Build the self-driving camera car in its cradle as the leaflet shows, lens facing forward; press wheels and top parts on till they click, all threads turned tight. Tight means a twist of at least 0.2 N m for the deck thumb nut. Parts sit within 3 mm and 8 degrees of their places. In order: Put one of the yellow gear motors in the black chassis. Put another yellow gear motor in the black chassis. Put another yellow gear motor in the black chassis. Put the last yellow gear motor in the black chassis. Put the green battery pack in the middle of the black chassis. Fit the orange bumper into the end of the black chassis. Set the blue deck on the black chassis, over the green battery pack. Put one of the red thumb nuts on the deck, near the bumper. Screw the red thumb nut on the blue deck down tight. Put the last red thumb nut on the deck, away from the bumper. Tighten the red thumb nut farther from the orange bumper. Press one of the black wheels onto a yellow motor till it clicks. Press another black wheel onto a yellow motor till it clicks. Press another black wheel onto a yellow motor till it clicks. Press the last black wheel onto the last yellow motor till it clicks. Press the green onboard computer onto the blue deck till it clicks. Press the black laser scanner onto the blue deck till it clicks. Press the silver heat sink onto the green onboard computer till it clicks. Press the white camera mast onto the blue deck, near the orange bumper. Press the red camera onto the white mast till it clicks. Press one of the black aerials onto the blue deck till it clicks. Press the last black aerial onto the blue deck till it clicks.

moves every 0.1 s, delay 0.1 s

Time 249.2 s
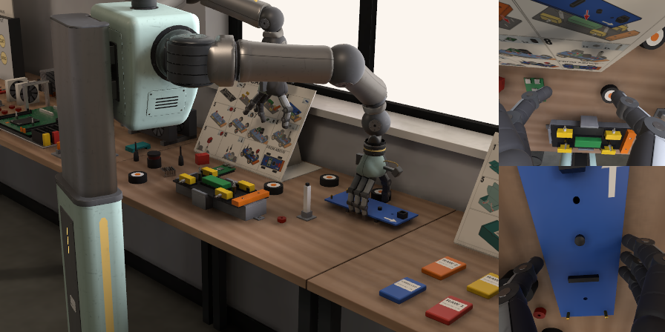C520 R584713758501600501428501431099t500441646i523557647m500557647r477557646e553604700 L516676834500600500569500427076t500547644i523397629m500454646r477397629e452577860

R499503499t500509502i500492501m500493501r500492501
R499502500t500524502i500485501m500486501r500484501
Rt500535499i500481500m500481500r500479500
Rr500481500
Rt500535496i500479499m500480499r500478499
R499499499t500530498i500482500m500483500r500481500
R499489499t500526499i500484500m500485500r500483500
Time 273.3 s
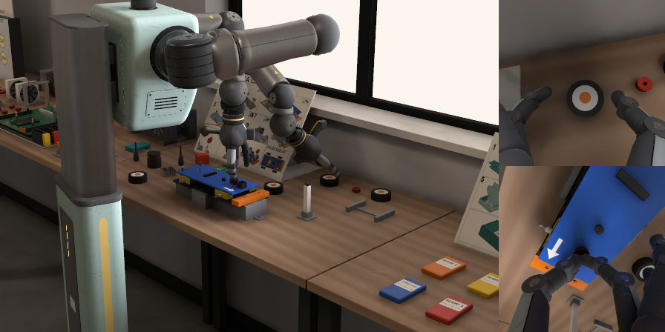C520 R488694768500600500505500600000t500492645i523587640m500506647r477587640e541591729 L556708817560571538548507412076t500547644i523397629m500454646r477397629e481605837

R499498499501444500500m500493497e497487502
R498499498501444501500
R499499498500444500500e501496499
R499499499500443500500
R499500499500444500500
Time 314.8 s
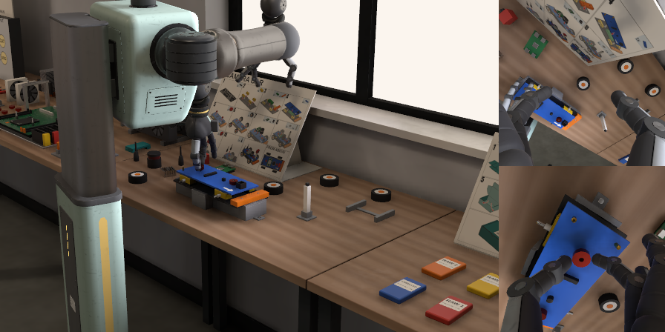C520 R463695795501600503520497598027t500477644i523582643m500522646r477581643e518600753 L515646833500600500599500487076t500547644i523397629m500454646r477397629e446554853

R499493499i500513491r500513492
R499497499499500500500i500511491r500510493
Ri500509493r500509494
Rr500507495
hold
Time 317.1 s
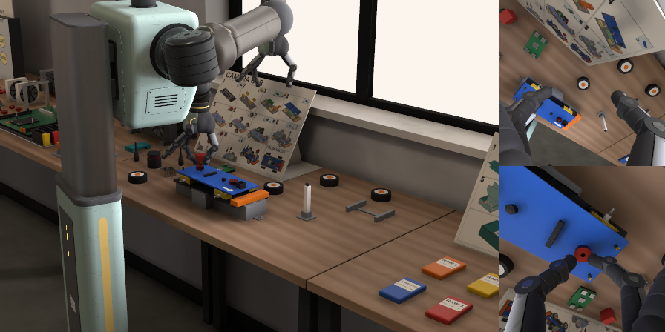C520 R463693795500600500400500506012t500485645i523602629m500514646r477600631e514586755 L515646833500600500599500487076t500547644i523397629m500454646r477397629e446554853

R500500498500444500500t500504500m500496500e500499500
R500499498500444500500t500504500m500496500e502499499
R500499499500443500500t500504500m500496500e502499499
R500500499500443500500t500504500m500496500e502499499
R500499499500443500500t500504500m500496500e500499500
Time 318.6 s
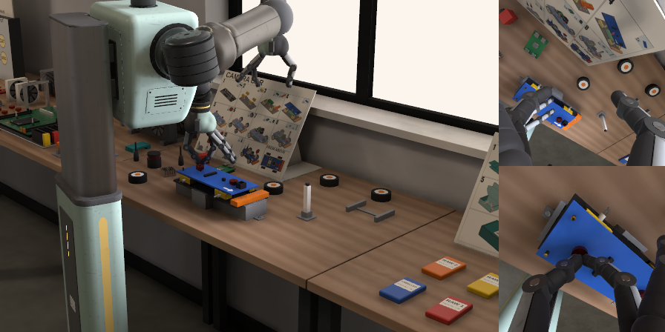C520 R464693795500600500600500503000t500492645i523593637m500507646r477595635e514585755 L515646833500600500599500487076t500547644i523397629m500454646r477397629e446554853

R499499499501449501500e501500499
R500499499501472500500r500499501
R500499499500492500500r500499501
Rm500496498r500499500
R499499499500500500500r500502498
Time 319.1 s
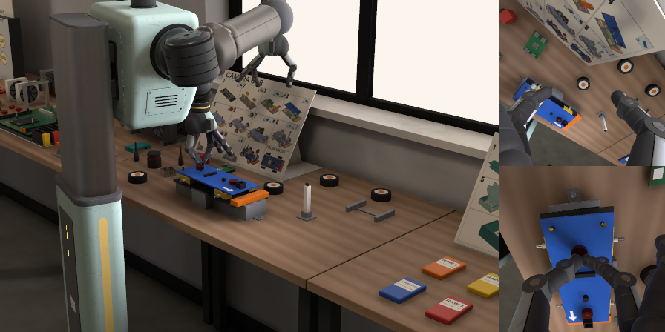C520 R464693795500600500575500566000t500492645i523591638m500507646r477594637e514585755 L515646833500600500599500487076t500547644i523397629m500454646r477397629e446555853

Rr500501499
R500501498500507500500r500499501
R499506498500529500500t500502499r500497502
R498508498500549500500
R498506498500556500500t500502499
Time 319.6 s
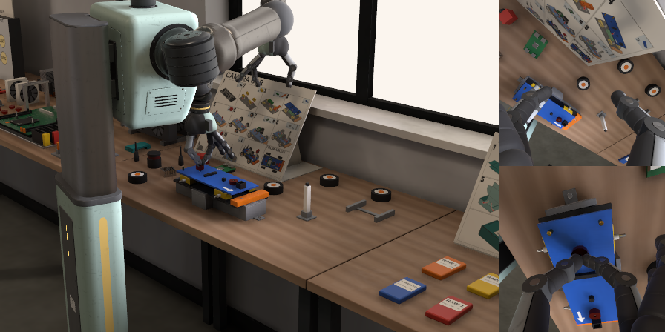C520 R463694795500600500586500550000t500493644i523591638m500507646r477592638e515587755 L515646833500600500599500487076t500547644i523397629m500454646r477397629e446555853

R499506499500557500500t500503499i500498501m500493498r500498501
R499506499500557499500i500497502r500498501
R499506499500557499500i500497502r500497501e502517499
R499506499500557500500r500498501e502511500
R499506499500557500500e501508499
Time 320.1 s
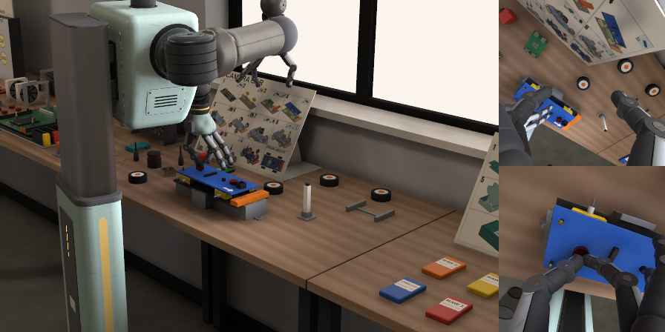C520 R463694794500600500586500448000t500494643i523588639m500508646r477588640e517596754 L515646832500600500599500487076t500547644i523397629m500454646r477397629e446555853

R499506499500557500500i500499501e500504500
R499506499500558500500e499504502
R499506499500558500500e499501501 Le502500499
R500506499500557500500e500504501
R500506499500557500500e499502501 Le502501499
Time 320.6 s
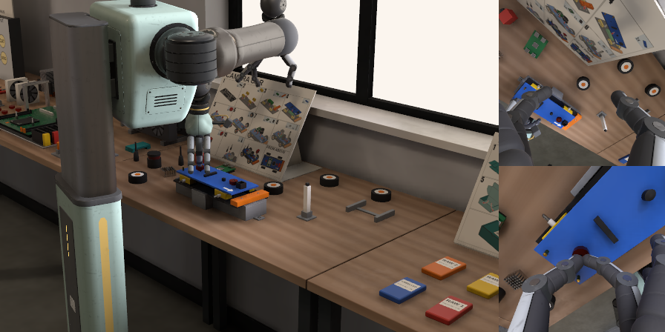C520 R463694794500600500495500400000t500494643i523587641m500508646r477587640e517597754 L515646833500600500599500487076t500547644i523397629m500454646r477397629e446554853

R500506499499558500500e499506501
R500506499499558500500e499504501
R500506499500558500500e500506501
R500506499500557500500e500502501
R500506499500558500500e500503500
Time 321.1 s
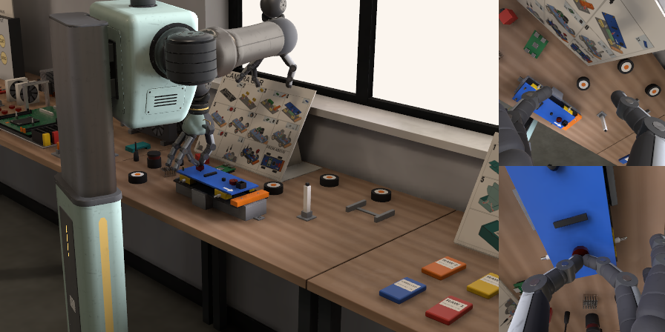C520 R462694795500600500410500457000t500494643i523587641m500507646r477587640e517597754 L515646833500600500599500487076t500547644i523397629m500454646r477397629e446555853

R500506499500557500500e500505501
R500506499500557500500e500506501
R500506498500557500500e500503501
R500506498500558500500e500502500
R500506498499557500500e500506500
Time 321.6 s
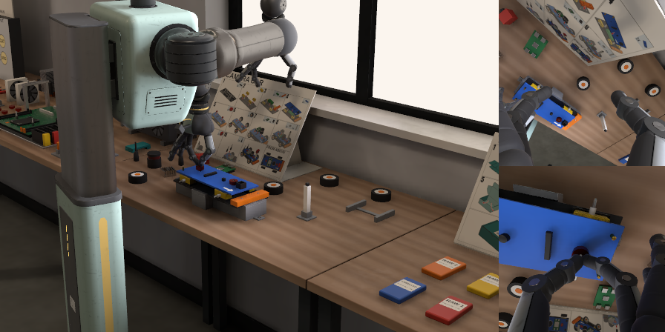C520 R463694795501600500420500560000t500493644i523587641m500507646r477587640e517597754 L515646833500600500599500487076t500547644i523397629m500454646r477397629e446555853

R500506498500557500500e500505501
R500506498500557500500e502508498
R499505498500544500500
R499501498500501500500
R498497498500461501500
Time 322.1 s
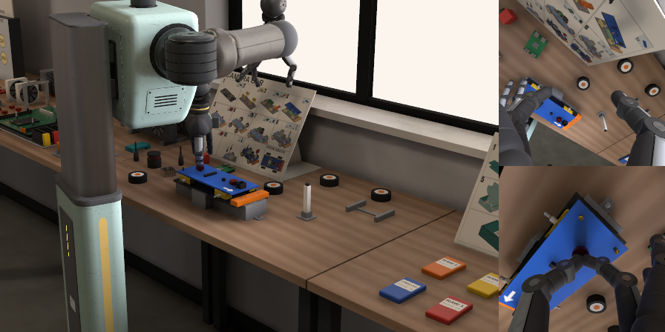C520 R463694795501600500507500600000t500493644i523587641m500507646r477587640e517599754 L515646832500600500599500487076t500547644i523397629m500454646r477397629e446554853

R498497498500445501500
R499498498501443500500t500504499r500499501e496481502
R499499498501443500500
R500499498500442500500e498488501
R500499498500443500500
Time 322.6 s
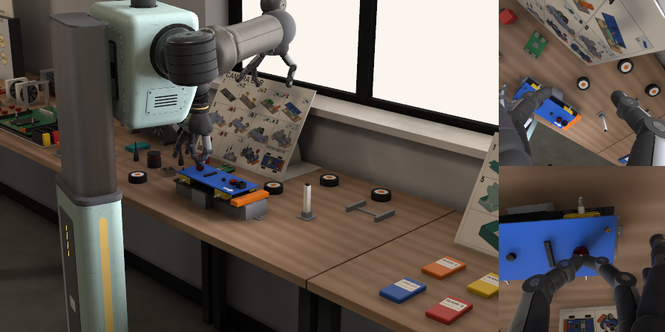C520 R463694795500600500425500566000t500493644i523587641m500506646r477587641e516591755 L515646833500600500599500487076t500547644i523397629m500454646r477397629e446554853

R500499499500443500500
R500499499500444500500e497494501
R499499498500443501500t500503499i500501499m500495498r500501499e501500499
R500500498500442501500i500502499r500503498e502503499
R500500498501443500500i500503498e502500499
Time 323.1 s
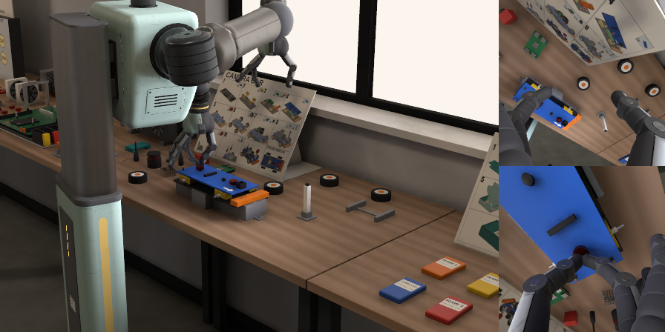C520 R462694794500600500406500465000t500493645i523587641m500507646r477586641e514587755 L515646833500600500599500487076t500547644i523397629m500454646r477397629e446554853

R500500498501443500500t500502499m500496498r500503498e499498500
R500499499500443500500e500500500
R499499499500444500500i500501499e500499500
R500500499500444500500e500499500
R500500498500443500500r500501500e500500500
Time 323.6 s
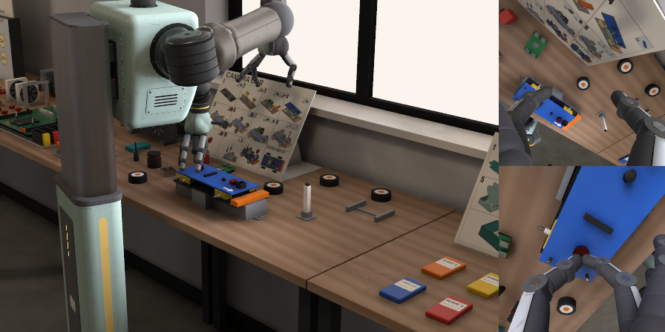C520 R463694794500600500487500401000t500492645i523590639m500507646r477590639e514586755 L515646833500600500599500487076t500547644i523397629m500454646r477397629e446554853

R500499499501443500500e502500499
R500499499501443500500e502500499
R500499499500443500500e500500500
R500499499500443500500e500501500
R500500499500443500500r500500499e500500500
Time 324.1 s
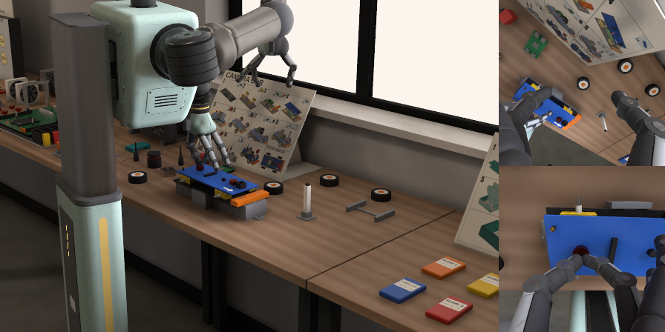C520 R463694794500600500581500442000t500492645i523590638m500507646r477591638e514586755 L515646833500600500599500487076t500547644i523397629m500454646r477397629e446554853

R500500499500443500500e500500500
R499500499500443501500r500500499e503504499
R499501500500444501500e501506500
R500503499501451500500m500497499e501505500
R500502498501472500500t500502499
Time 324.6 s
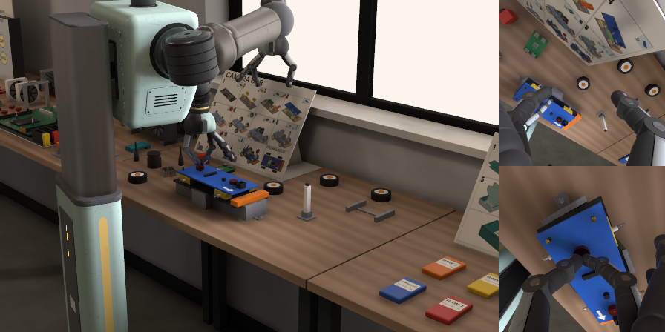C520 R463694795500600499589500545000t500492645i523590638m500507646r477590638e514587756 L515646833500600500599500487076t500547644i523397629m500454646r477397629e446554853

R500501498500491500500t500502499m500496498
Rt500503499i500499501m500494498r500499501
Ri500498501
R500502498500508500500i500497502r500498502
R500505498500529500500t500504499m500493498r500497502
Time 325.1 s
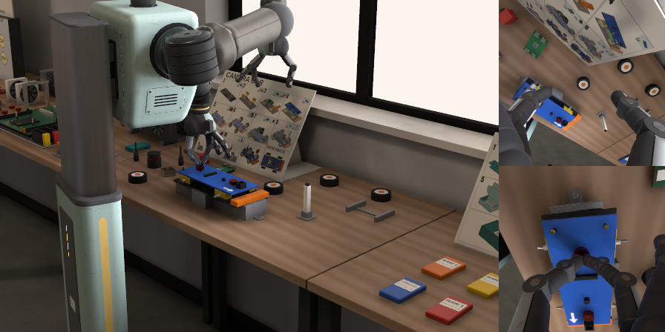C520 R463694795500600500575500566000t500493644i523590639m500507646r477590638e514587756 L515646833500600500599500487076t500547644i523397629m500454646r477397629e446554853

R500507498500549500500r500497502
R500507498500557499500i500499501
R500507498499558500500
R500507498499558500500
R500507498500559500500e502512500
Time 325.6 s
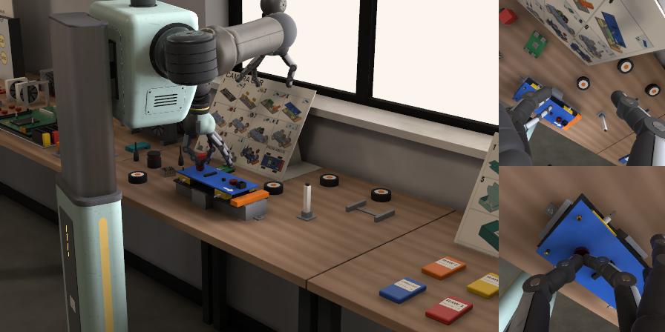C520 R463694795500600500600500490000t500493644i523587641m500507646r477587640e517595754 L515646832500600500599500487076t500547644i523397629m500454646r477397629e446554853

R499507497500559499500e499508501
R499507498499558500500e499503501
R499507498499559500500e499505501
R499507498500559500500e499502501 Le501502500
R499507498500559500500e500507501
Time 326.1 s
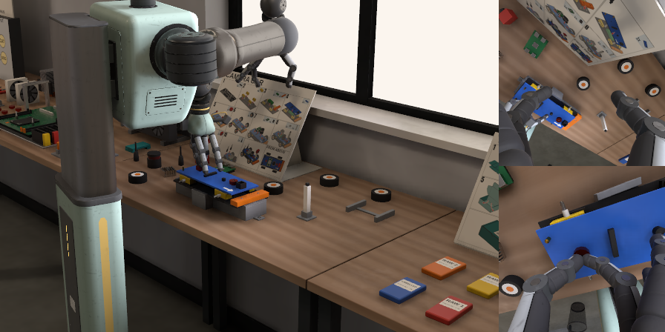C520 R463694795500600500538500408000t500494644i523587641m500507646r477587640e517597754 L515646833500600500599500487076t500547644i523397629m500454646r477397629e446555853

R498507498499558500500e499505501 Le502500500
R498507498499557500500e499505500
R498507499500558500500e499502501 Le502501500
R498507499500559500500e499505501
R498507499500559500500e499506501
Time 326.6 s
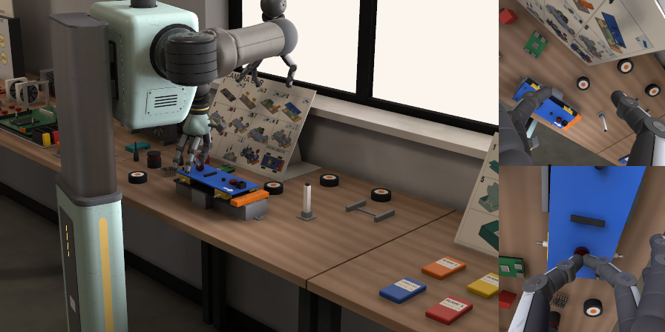C520 R463694794501600500436501423000t500494644i523587641m500507646r477587640e517597754 L515646833500600500599500487076t500547644i523397629m500454646r477397629e446555853

R499507499500558501500e501506501
R499507500500558501500e501505500
R499507500500559501500e500504500 Le501501500
R499507500500559500500e500508500
R499507500500559500500e500506500
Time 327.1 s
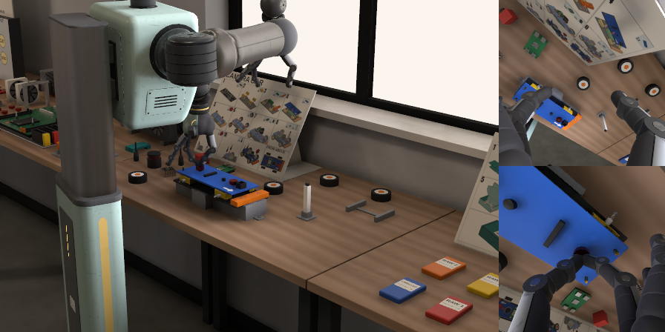C520 R463694794500600500402500520000t500493644i523587641m500507646r477587640e517597754 L515646832500600500599500487076t500547644i523397629m500454646r477397629e446555853

R500507500500558500500e500504500
R500507500500559500500e500503500
R500507499500558500500e502508498
R500507499501559500500e502510499
R500506499501543500500e501500499
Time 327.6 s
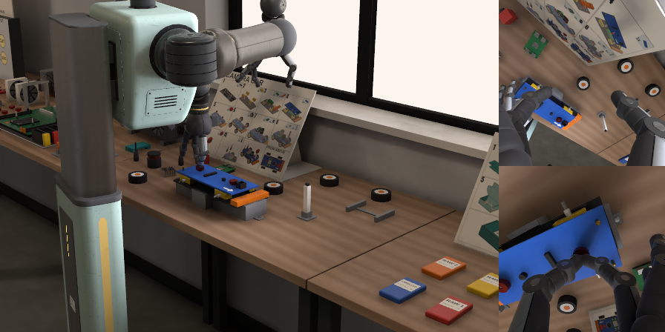C520 R463694795501600499472501596000t500493644i523587641m500506646r477587640e517598754 L515646833500600500599500487076t500547644i523397629m500454646r477397629e446555853

R500502499500500500500e499489502
R500498499500462500500e497483502
R499498498501447500500
R499499498501444501500m500493497
R500499498500443501500
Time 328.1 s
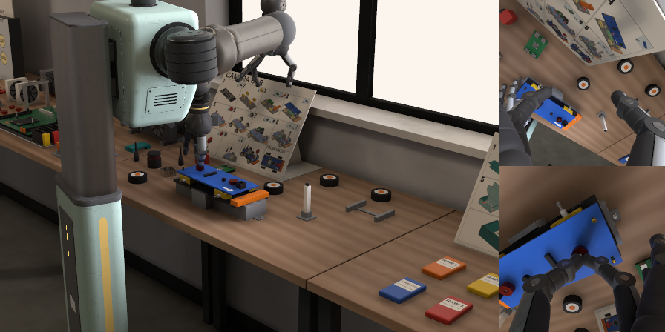C520 R463694795501600500460500591000t500493645i523587641m500507647r477587640e516592755 L515646833500600499599500487076t500547644i523397629m500454646r477397629e446555854

R500499497500444500500e497490501
R499499498500442500500e497494501
R499499499500443500500e500500500
R500499499501444500500e502501499
R500500498501443500500t500503499i500501499m500495498r500501500e502499499
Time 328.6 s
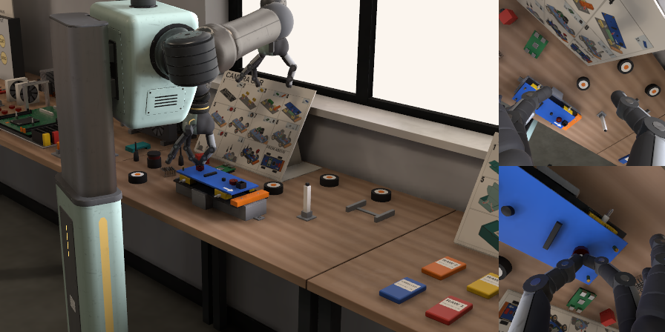C520 R463694795500600500400500507000t500493645i523587641m500506647r477587640e514588756 L515646833500600500599500487076t500547644i523397629m500454646r477397629e446555853

R500500498500443500500i500502499r500502499e500499500
R500499498500443500500i500503498r500502499e499498500
R500499499500444500500r500502499e500500500
R500500499500443500500r500502499e500500500
R499500498500444500500i500501499r500501499e500499500
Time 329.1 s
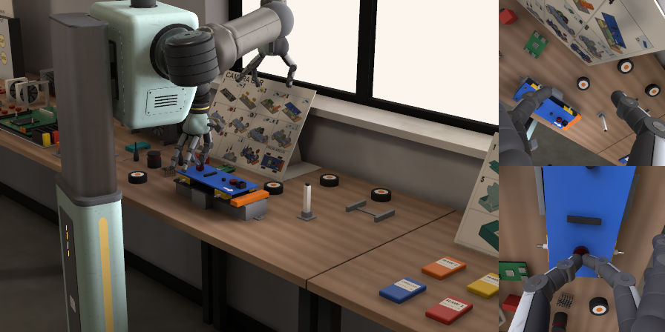C520 R463694794500600500447500415000t500493645i523589639m500507647r477589639e514587755 L515646833500600500599500487076t500547644i523397629m500454646r477397629e446555853

R500499498501443500500m500496498r500501499e501499499
R500499499501443500500t500503498e502500499
R500500499500443500500e501501500
R500500499500443500500e500500500
R500500499500443500500t500502499e500500500
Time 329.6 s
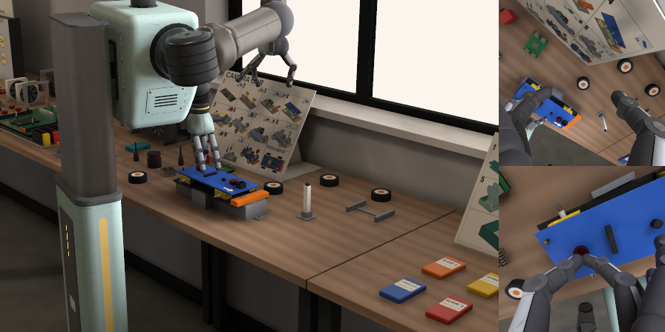C520 R463694794500600500550500413000t500493645i523590638m500507647r477591638e514587755 L515646833500600500599500487076t500547644i523397629m500454646r477397629e446555853

R500499499500443500500e500500500
R499499499500444500500e501502500
R499500499500443501500e500502500
R500500499500443501500m500496498e502502499
R500501499501442500500e502503499
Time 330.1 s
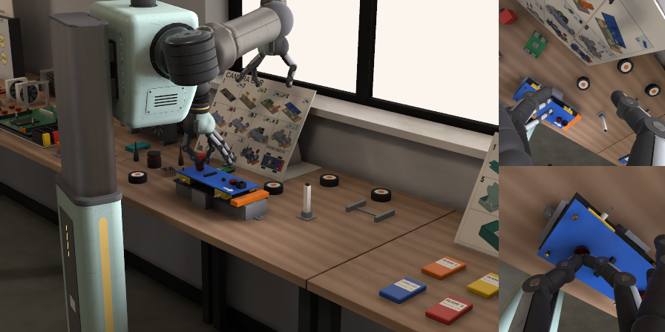C520 R463694795500600499600500502000t500493645i523590638m500507647r477591638e514587756 L515646833500600500599500487076t500547644i523397629m500454646r477397629e446555853

R499502499501450500500e501506500
R499502499500471500500
Rt500503499m500494498r500499501
Ri500498501r500498501
Ri500497502r500497502
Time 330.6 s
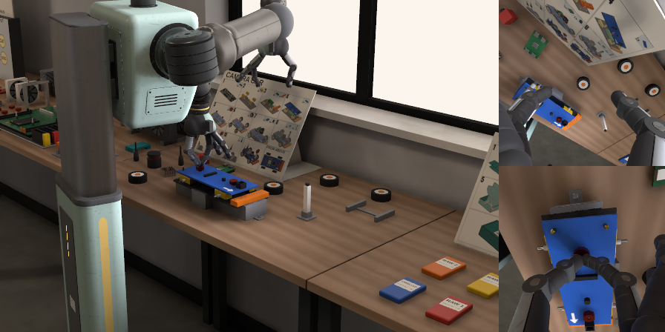C520 R463694795500600500575500566000t500493644i523590638m500507646r477591638e514588756 L515646833500600500599500487076t500547644i523397629m500454646r477397629e446555853

R500502498500507500500t500504499r500497502
R500505498500529500500m500494498
R500507498500549500500i500499501r500498501
R500507498500556500500t500504499m500493498
R500507498499558499500
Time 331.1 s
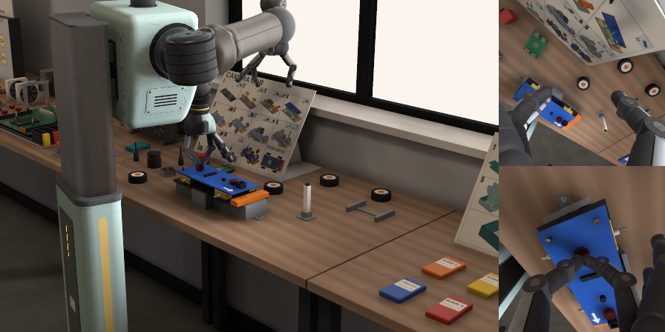C520 R463695795500600500595500532000t500493644i523588640m500507646r477587640e516592755 L515646832500600500599500487076t500547644i523397629m500454646r477397629e446555853

R500507498499559499500i500499500
R500507497500559500500e502511499 Le500501500
R500507497500558500500e501508500
R499507497499558500500e499504501
R499507497499559500500e499505501
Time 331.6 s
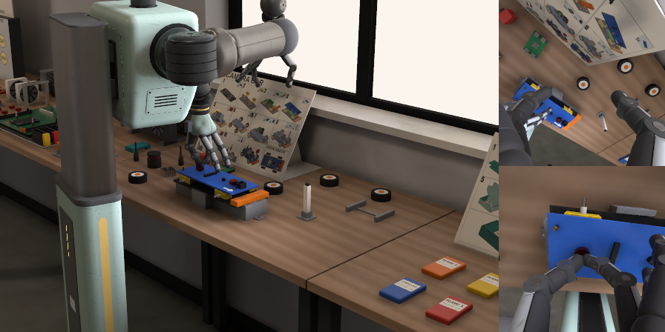C520 R463695795500600500574500432000t500493644i523586641m500507646r477586641e518598754 L515646833500600500599500487076t500547644i523397629m500454646r477397629e446555854

R499507497499558500500e499503502
R499507498499558500500e499506501
R498507498500558500500e499504501
R498507498500558500500e499505501
R498507498499558500500e498504502
